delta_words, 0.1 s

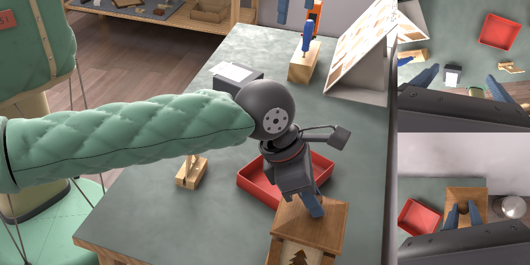R 197 527 479, 49 87 -6, -12 0 -99, 23. L 233 392 963, 0 100 0, -67 0 -74, 110. Camera 1511, 0 62 78, 100 0 0

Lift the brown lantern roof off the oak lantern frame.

R left 2 up 13 away 1 tipaway 0 close 23 L left 3 down 5 near 18 cw 3 close 40
